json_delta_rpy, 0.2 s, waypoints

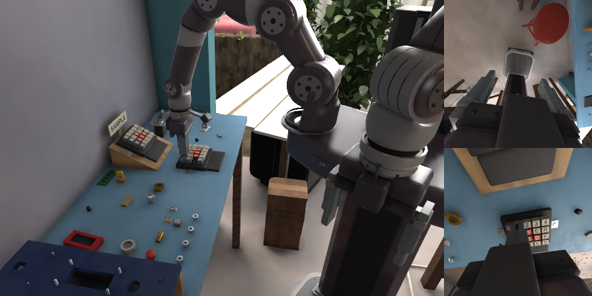R 168 -558 50, 0 1 -100, -84 -54 0, 4. L 332 56 250, 0 0 -100, 0 -100 0, 94. Base. Camera 690 123 585, -61 -59 -53, -69 72 -1

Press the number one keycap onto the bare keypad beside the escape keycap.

{"right": {"position": {"x": -0.6, "y": -0.3, "z": -7.9}, "rotation": {"roll": -0.1, "pitch": 0.0, "yaw": 0.0}, "grip": 0.07}, "left": {"position": {"x": -0.1, "y": 0.1, "z": 0.0}}}
